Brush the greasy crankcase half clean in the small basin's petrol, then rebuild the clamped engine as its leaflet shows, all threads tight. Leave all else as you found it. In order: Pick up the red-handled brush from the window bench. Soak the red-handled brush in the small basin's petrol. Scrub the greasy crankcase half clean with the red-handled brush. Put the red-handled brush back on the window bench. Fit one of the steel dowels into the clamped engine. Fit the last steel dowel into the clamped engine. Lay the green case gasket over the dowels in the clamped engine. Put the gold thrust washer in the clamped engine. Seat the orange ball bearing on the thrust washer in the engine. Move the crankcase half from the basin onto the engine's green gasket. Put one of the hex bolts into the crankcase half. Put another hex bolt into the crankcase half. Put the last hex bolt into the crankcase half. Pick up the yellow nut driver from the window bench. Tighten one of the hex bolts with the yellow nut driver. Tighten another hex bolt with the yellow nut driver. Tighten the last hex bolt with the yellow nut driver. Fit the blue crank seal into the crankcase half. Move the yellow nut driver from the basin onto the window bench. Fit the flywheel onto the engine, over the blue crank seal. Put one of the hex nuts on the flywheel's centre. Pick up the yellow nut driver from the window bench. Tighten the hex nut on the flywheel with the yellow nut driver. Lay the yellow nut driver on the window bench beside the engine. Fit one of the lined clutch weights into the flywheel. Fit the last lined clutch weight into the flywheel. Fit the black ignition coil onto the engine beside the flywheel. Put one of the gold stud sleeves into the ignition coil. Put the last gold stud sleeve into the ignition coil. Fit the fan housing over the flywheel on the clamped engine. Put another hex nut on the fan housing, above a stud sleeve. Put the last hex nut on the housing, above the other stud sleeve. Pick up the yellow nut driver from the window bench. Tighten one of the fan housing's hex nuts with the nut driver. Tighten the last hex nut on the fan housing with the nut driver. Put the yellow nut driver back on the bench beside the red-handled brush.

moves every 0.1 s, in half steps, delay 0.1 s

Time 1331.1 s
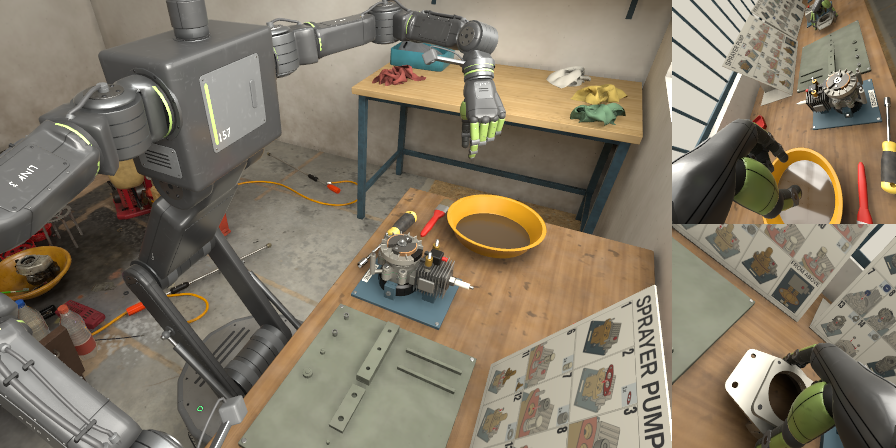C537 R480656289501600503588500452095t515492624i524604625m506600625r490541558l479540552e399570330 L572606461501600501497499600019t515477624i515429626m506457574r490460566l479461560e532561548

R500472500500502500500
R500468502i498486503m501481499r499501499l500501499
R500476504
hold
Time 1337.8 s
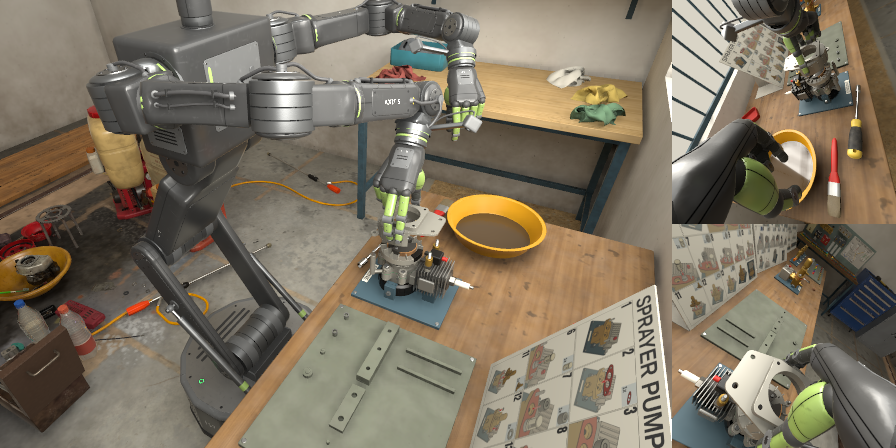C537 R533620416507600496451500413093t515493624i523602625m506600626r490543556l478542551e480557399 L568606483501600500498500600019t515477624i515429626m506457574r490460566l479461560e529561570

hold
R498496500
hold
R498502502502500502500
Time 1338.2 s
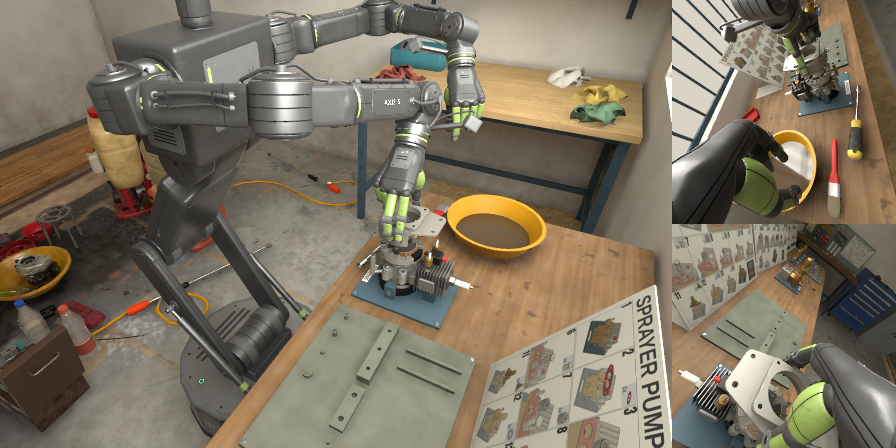C537 R533620416508600497451501413093t516493624i523602625m506600626r490543556l478542551e480557399 L568606483501600500498500600019t515477624i515429626m506457574r490460566l479461560e529561570

R498512502507500507500e506526505
R498520502507500507500e504536502
R498524500504500504500e504534504
R498518500
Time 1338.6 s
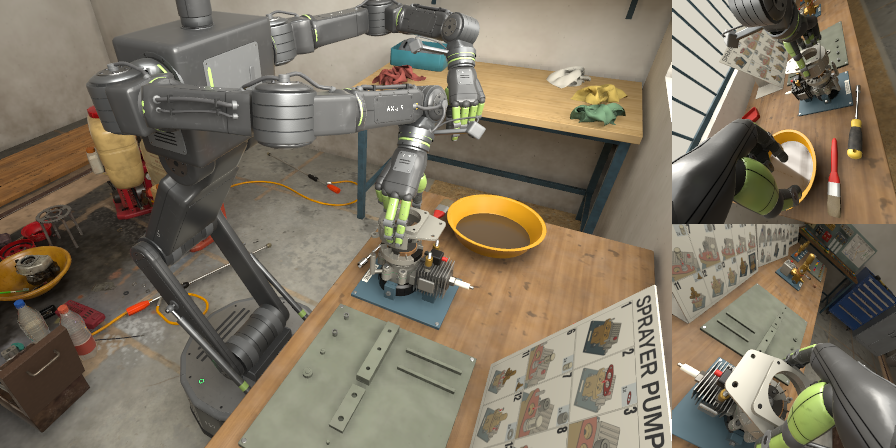C537 R533623417504600500451502413093t516493624i523602625m506600626r490543556l478542551e481561399 L568606483501600500498500600019t515477624i515429626m506457574r490460566l479461560e528561570

R496508500
hold
hold
hold
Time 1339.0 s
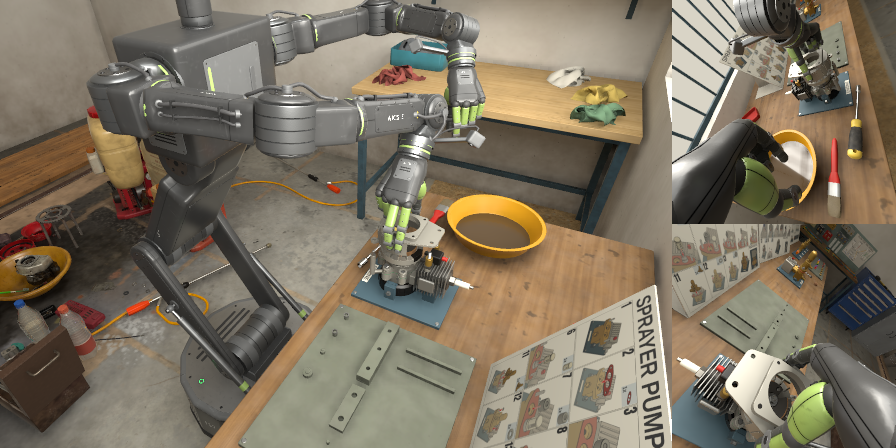C537 R533626417503600501451502413093t516493624i523602625m506600626r490543556l478542551e481564399 L568606483501600500498500600019t515477624i515429626m506457574r490460566l479461560e528561570

hold
Rt499528502
R496496498
hold
R496498498
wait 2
R496504500
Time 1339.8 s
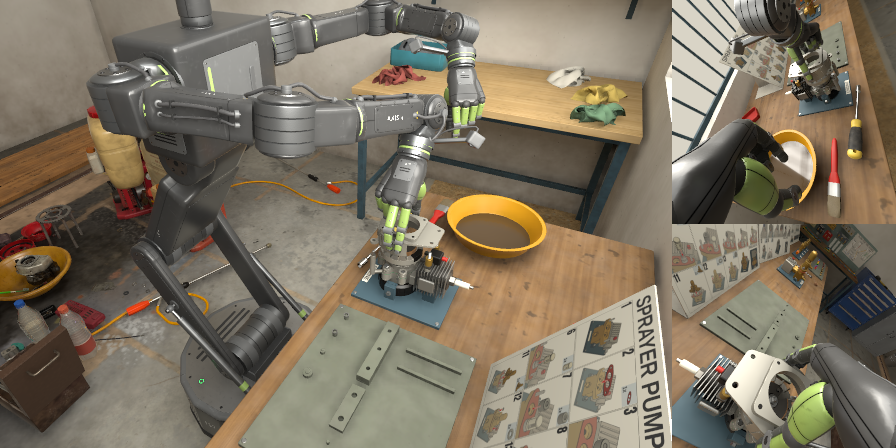C537 R533626416503600501451502413093t515493624i523602625m506600626r490543556l478542551e481564399 L568606483501600500498500600019t515477624i515429626m506457574r490460566l479461560e528561570

R496510500
R496512500
R496510500
R496504500e500512502
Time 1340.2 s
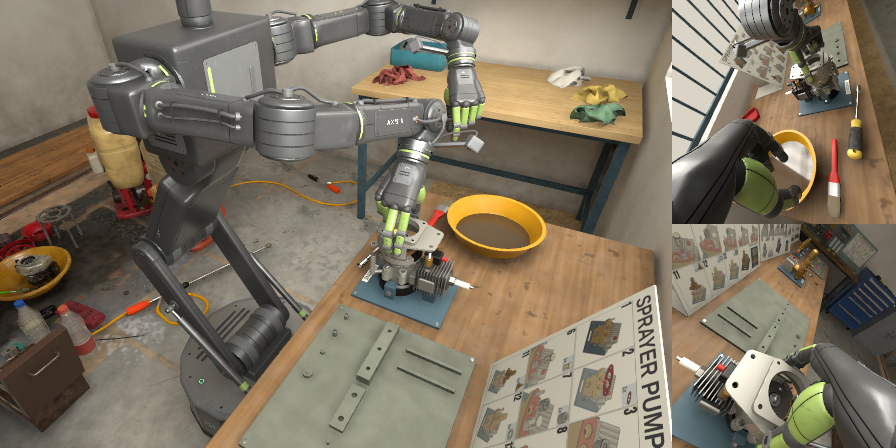C537 R533628416503600501451502413093t515493624i523602625m506600626r490543556l478542551e481565399 L568606483501600500498500600019t515477624i515429626m506457574r490460566l479461560e528561570

hold
hold
hold
R498500498
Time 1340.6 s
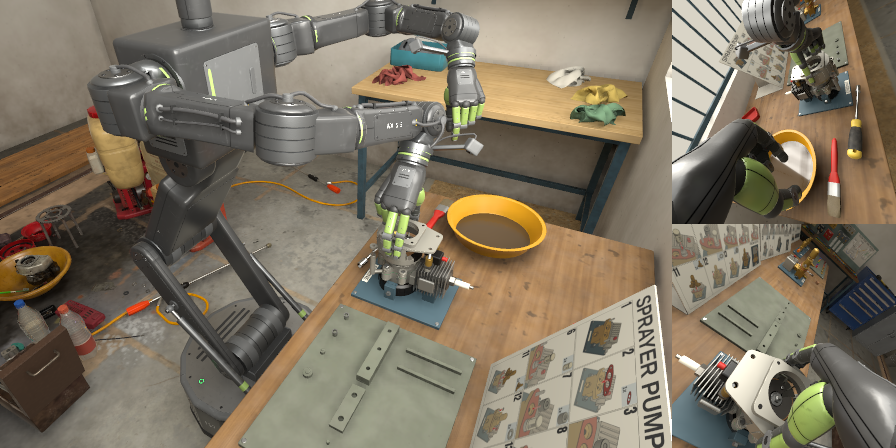C537 R533629417503600501451502413093t515493624i523602625m506600626r490543556l478542551e481567399 L568606483501600500498500600019t515477624i515429626m506457574r490460566l479461560e528562570

hold
R496500498
R496502498
hold
